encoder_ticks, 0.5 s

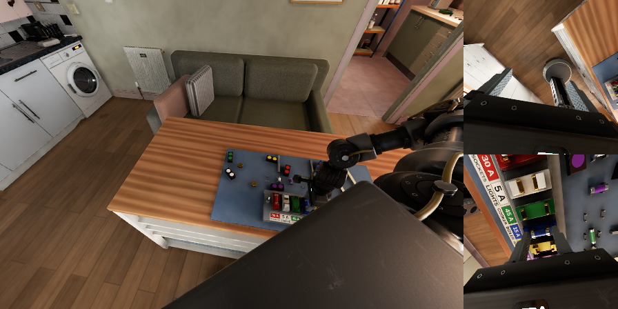R joints 70 83 -119 128 -50 -30 -107, 231 -460 72, 0 0 -100, 79 -62 0, 44. L joints -20 147 26 92 -79 51 122, 463 432 568, 0 0 -100, 0 -100 0, 110. Torso joints 867. Base. Head -29 50. Camera 118 -37 739, 57 -31 -76, -48 -88 0
2848,2989,697,3508,1480,1709,834,44,1816,3721,2346,3097,1147,2634,3433,110,867,0,0,2048,1723,2615

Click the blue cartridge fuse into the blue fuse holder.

2878,2997,721,3517,1426,1735,858,41,1816,3720,2346,3097,1147,2633,3433,110,868,0,0,2048,1723,2615
